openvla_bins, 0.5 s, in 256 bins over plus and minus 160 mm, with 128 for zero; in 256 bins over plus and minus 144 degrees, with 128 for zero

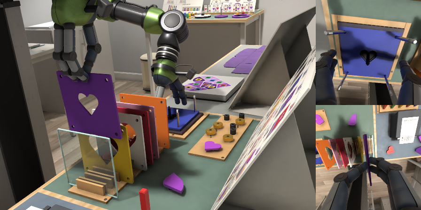R -140 -61 653, 6 95 30, -50 29 -82, 0, tips 0 -7 144, 12 8 146, -12 8 146. L 31 17 1000, 9 92 38, -48 37 -80, 126, tips 0 82 142, 12 -79 144, -12 -80 144. Base. Camera 414, -8 -93 -36

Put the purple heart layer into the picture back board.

163 85 170 136 117 118 0 128 128 128 128 128 128 128 128 128 119 84 104 119 145 123 255 128 127 129 128 128 128 128 128 128 128 128 128
